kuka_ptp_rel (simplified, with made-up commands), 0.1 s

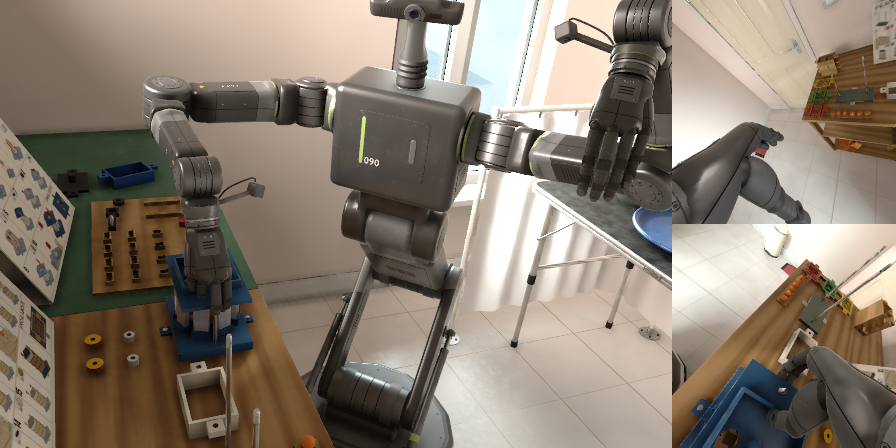R joints 98 44 -99 94 91 -61 6, 512 -165 125, -18 -17 -97, 68 69 -24, 41, tips 15 18 124, 24 73 125, 6 73 125, -11 43 56, -22 41 51. L joints 111 62 -48 91 81 -115 24, 421 396 477, 0 0 -100, -100 0 0, 96, tips 15 12 123, 21 -106 124, 4 -106 125, -13 -107 122, -28 -104 102. Torso joints 274. Base. Camera 1345 381 816, -82 -32 -47, -40 91 8

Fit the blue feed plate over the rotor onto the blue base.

R: PTP_REL {A1 -0.03, A2 0.00, A3 0.01, A4 -0.08, A5 0.03, A6 0.00, A7 -0.09}
R: GRIP(41.8)
R: SET_thumb({thumb_x -0.6, thumb_y -1.1, thumb_z 0.0})
R: SET_index({index_x 0.0, index_y 1.6, index_z 0.0})
R: SET_middle({middle_x 0.1, middle_y 1.6, middle_z 0.1})
